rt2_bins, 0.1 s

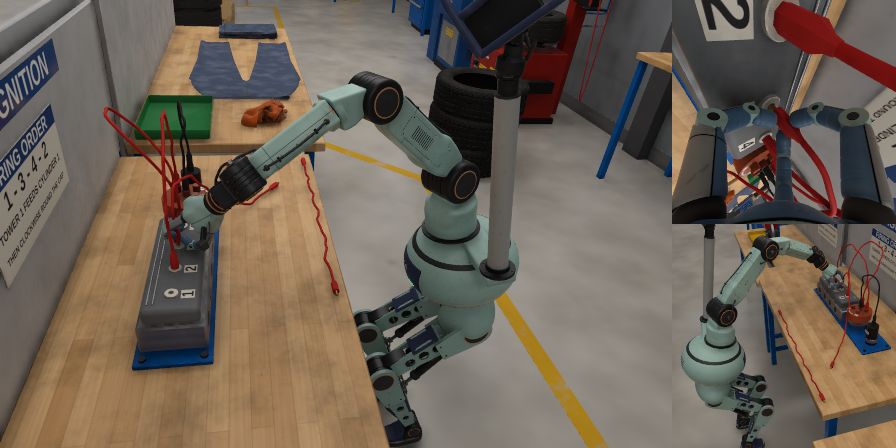R 674 154 150, 62 -30 -72, 66 -30 69, 17, tips 0 -17 132, 15 7 132, -14 8 132. Base. Camera 513 1176 834, -17 -82 -54, -98 16 6

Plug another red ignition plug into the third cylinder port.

0 128 128 126 128 128 128 250 128 128 128 128 128 128 128 128 128 128 128 128
